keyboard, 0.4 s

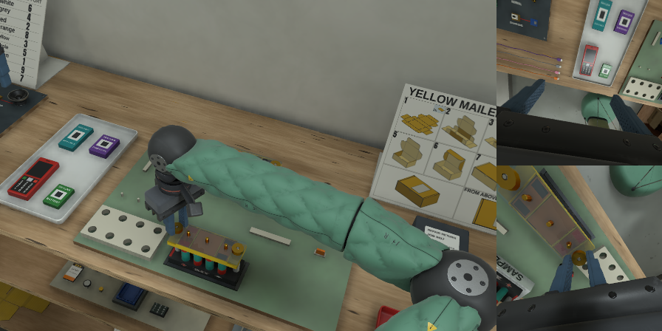R -93 773 623, 0 100 0, -71 0 -70, 23. L -515 577 841, 0 100 0, 94 0 -33, 110. Camera 1689, 5 69 72, 100 -7 0

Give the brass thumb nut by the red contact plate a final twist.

R> e12 z14
